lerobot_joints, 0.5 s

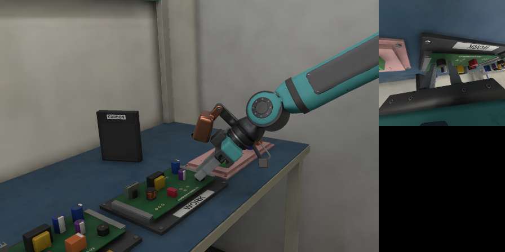R joints -4 -7 127 29 16 -35, 689 75 44, 70 18 -69, -25 97 0, 28. Camera 420 795 391, 36 -89 -28, -93 -37 -4
{"j1.pos": -4.2, "j2.pos": -6.8, "j3.pos": 126.9, "j4.pos": 28.6, "j5.pos": 15.9, "j6.pos": -35.0, "grip.pos": 26}

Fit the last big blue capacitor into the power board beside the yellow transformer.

{"j1.pos": 4.1, "j2.pos": -10.4, "j3.pos": 124.2, "j4.pos": 35.9, "j5.pos": 27.1, "j6.pos": -48.6, "grip.pos": 26}
